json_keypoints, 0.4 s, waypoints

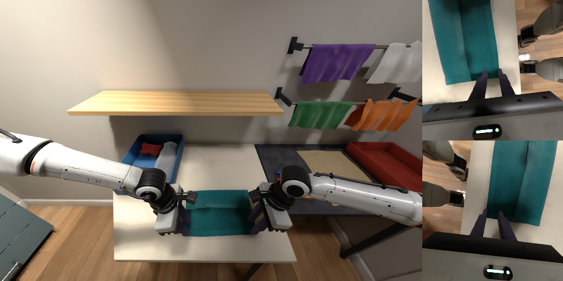R 369 -150 30, -1 22 -98, 100 2 0, 31. L 364 86 32, 1 -22 -97, -100 -2 0, 31. Base. Head 0 38. Camera 157 0 576, 79 0 -61, 0 -100 0
{"right": {"points": [369.5, -176.6, 147.5, 343.0, -150.6, 30.6, 394.1, -149.4, 30.4]}, "left": {"points": [362.9, 112.4, 148.8, 338.2, 85.0, 31.8, 388.9, 86.2, 31.8]}, "base": [0.0, 0.0, 0.000], "head": [-0.002, 0.659]}

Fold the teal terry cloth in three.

{"right": {"points": [369.5, -176.5, 134.7, 343.4, -150.2, 17.8, 394.5, -149.4, 17.7]}, "left": {"points": [362.7, 112.4, 135.5, 338.1, 85.0, 18.5, 388.8, 86.2, 18.6]}}
